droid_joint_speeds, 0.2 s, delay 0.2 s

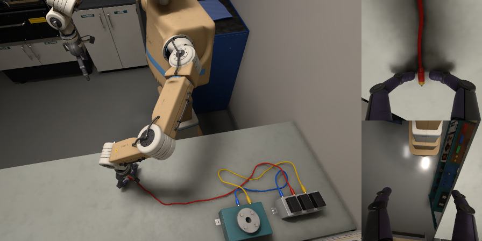R joints 121 -13 -108 60 -85 38 70, 409 -28 330, 0 0 -100, 0 100 0, 126, tips 0 -74 146, 0 74 147. L joints 69 56 -101 81 -58 -6 -28, 365 430 5, 3 -4 -100, 79 61 0, 26, tips 0 22 130, 0 -21 131. Torso joints 653. Base. Camera 202 796 941, -16 -53 -83, -95 32 -3

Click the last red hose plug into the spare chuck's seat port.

[0.00, -0.01, -0.01, -0.01, 0.00, 0.01, -0.01, 0.00, 0.000, 0.000, 0.000, 0.000, 0.000, 0.000, -0.01, 0.00, 0.00, -0.01, 0.01, 0.00, 0.00, 0.79, 0.000, 0.000, 0.000, 0.000, 0.000, 0.000, 0.000, 0.000, 0.000, 0.00]
